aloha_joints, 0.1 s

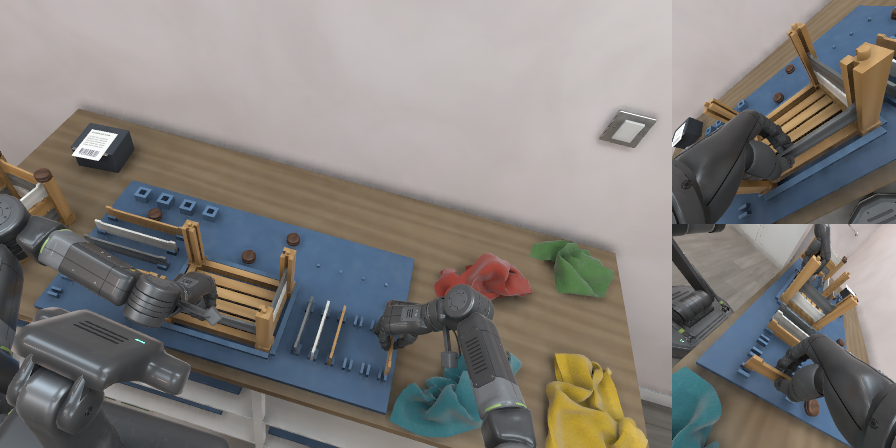R joints 120 71 -119 90 133 -74 -80, 444 -357 85, 0 -1 -100, 1 100 -1, 1, tips 14 38 124, 24 54 126, 6 55 125, -10 43 56, -22 42 51. L joints 103 32 -92 134 58 -91 102, 391 47 98, -2 -5 -100, -100 4 2, 2, tips 15 -36 124, 24 -53 125, 7 -52 125, -10 -43 56, -22 -42 51. Torso joints 206. Base. Camera -29 -242 1003, 64 7 -77, 24 -96 11
[1.798, 0.552, -1.609, 2.344, 1.011, -1.590, 1.772, 0.02, 0.015, -0.036, 0.124, 0.024, -0.053, 0.125, 0.007, -0.052, 0.125, -0.010, -0.043, 0.056, -0.022, -0.042, 0.051, 2.090, 1.243, -2.069, 1.577, 2.326, -1.289, -1.399, 0.01, 0.014, 0.038, 0.124, 0.024, 0.054, 0.126, 0.006, 0.055, 0.125, -0.010, 0.043, 0.056, -0.022, 0.042, 0.051, 0.206, 0.000, 0.000, 0.000]

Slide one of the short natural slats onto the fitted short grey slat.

[1.750, 0.550, -1.650, 2.347, 0.933, -1.579, 1.789, 0.00, 0.016, -0.046, 0.121, 0.022, -0.048, 0.123, 0.006, -0.046, 0.121, -0.010, -0.043, 0.056, -0.021, -0.041, 0.051, 2.091, 1.243, -2.069, 1.578, 2.326, -1.290, -1.399, 0.00, 0.016, 0.050, 0.120, 0.022, 0.047, 0.123, 0.006, 0.050, 0.123, -0.011, 0.043, 0.055, -0.021, 0.041, 0.051, 0.206, 0.000, 0.000, 0.000]
